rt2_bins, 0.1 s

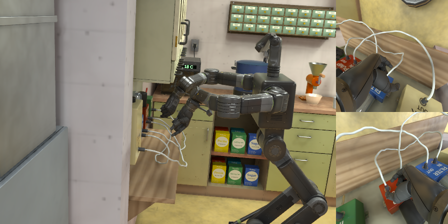R 582 -171 216, 70 -49 -52, -2 71 -70, 20, tips 15 23 124, 15 72 126, 6 44 73, -10 39 64, -22 39 57. L 502 187 216, 69 47 -56, 9 71 70, 35, tips 15 -12 125, 15 -81 126, 6 -43 74, -10 -40 66, -22 -39 60. Base. Camera 458 2012 794, 4 -97 -25, -100 -6 6

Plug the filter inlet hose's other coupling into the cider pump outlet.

0 114 119 128 127 131 129 160 128 128 128 128 128 128 128 128 128 128 128 128 128 128 128 128 128 128 128 128 128 161 128 128 128 128 128 128 128 128 128 128 128 128 128 128 128 128 128 128
